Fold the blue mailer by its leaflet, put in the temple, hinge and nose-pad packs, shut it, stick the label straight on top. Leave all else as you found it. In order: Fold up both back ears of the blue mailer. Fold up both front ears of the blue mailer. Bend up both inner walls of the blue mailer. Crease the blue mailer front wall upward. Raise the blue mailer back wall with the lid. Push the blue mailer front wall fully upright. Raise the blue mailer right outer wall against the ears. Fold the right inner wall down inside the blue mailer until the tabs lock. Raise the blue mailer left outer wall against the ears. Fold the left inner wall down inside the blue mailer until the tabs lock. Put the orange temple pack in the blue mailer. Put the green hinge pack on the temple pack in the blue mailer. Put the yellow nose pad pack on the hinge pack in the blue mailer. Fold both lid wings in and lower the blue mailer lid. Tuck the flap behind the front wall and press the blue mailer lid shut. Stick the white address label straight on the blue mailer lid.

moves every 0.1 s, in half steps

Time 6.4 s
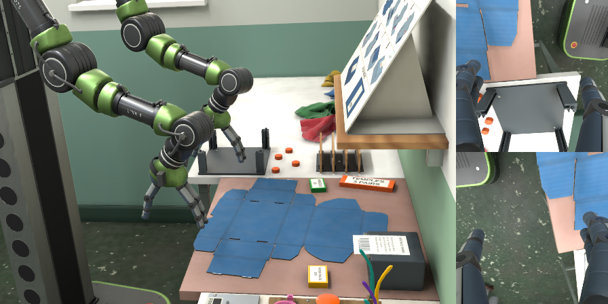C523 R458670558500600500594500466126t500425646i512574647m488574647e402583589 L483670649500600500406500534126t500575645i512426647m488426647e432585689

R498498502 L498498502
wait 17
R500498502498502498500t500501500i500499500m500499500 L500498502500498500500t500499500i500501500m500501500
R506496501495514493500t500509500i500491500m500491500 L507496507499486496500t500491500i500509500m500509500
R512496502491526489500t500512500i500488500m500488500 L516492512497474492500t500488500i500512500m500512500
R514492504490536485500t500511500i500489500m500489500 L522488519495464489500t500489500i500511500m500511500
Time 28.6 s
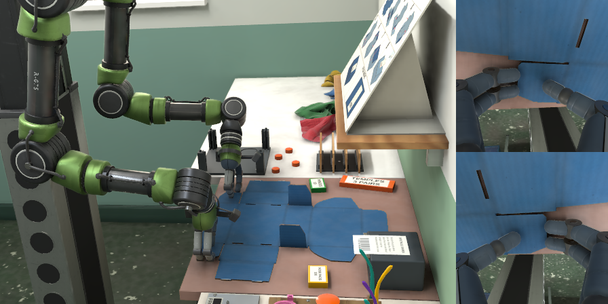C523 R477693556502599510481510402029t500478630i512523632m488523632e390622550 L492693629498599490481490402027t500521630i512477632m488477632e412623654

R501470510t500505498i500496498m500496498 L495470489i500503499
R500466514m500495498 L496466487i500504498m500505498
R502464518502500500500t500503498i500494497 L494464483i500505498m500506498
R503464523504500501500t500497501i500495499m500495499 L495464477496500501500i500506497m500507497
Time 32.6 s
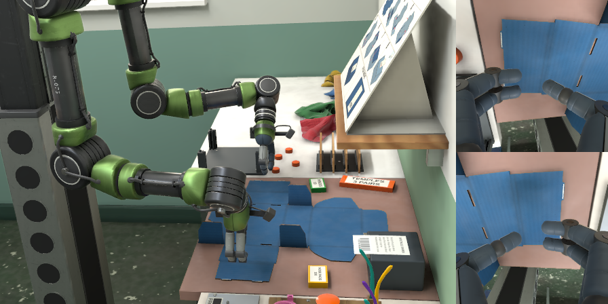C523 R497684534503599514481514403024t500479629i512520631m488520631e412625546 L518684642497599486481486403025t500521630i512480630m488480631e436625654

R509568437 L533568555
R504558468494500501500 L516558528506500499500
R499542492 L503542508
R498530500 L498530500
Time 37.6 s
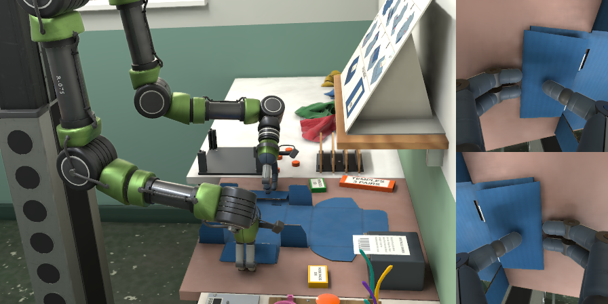C523 R501694545504597523482523404024t500479629i512521631m488520630e416625544 L518694629496597477482477404024t500521629i512480631m488480631e439625654

R501502510502500500500 L495504491498500500500t500500501
R499496508504500499500 L497498494496500501500
R499490506506500499500t500498502 L497490494494500501500t500502502
R499482506510500497500t500497502i500499500m500499500 L497482495490500503500t500503502
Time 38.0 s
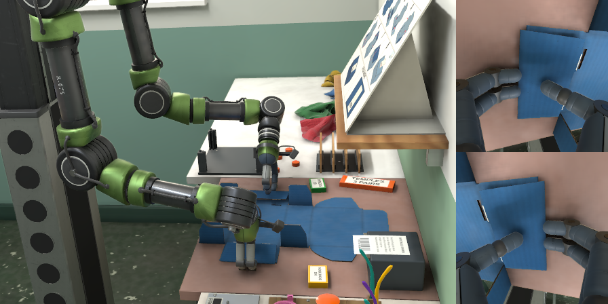C523 R502694546505597524482524405024t500480629i512521631m488522631e416625544 L518694629495597476482476405023t500519628i512479631m488479631e439625654

R499474506515500496500i500498499 L497472494486500502500t500503502
R499466508517500496500m500497499 L495466491483500504500i500502499m500503499
R500464512514500498500t500498501i500497499 L495464489486500502500t500502501i500503499
R500464514i500496499m500496499 L496466487t500502501m500504499
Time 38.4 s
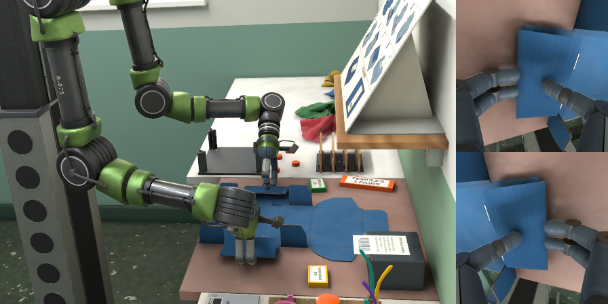C523 R502689547506595531482532407027t500479630i512522631m488522631e416625544 L517689628494595468482468407027t500521630i512477631m488477631e439625654

R500466514506500499500i500496498 L498466488494500501500i500504499m500505499
R498458502t500499500i500495498m500495498 L509460495i500505498m500505498
R495444489504500499500 L519448507496500501500
R496420487t500501499 L519424509i500504498m500504498
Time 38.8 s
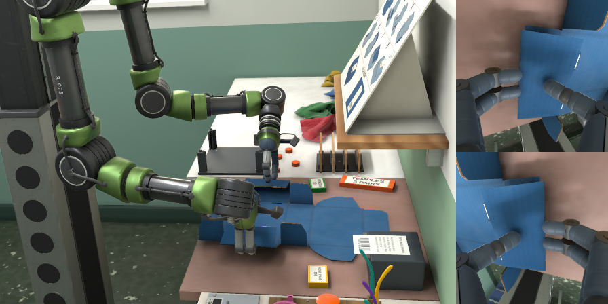C523 R502682548507594534482535408026t500477630i512520631m488520630e415625544 L519683627494594466483465408026t500523631i512480631m488480631e440625654

R496408499498500500500i500497498m500497499 L510406501502500500500t500499499
R498418532494500501500 L490414468506500499500i500501499
R499440568492500503500t500501500i500499500m500501501 L475438434510502497500i500499501m500499501
R501466597490498503500i500502501m500502501 L462470406511500495500t500499499i500498501m500498501
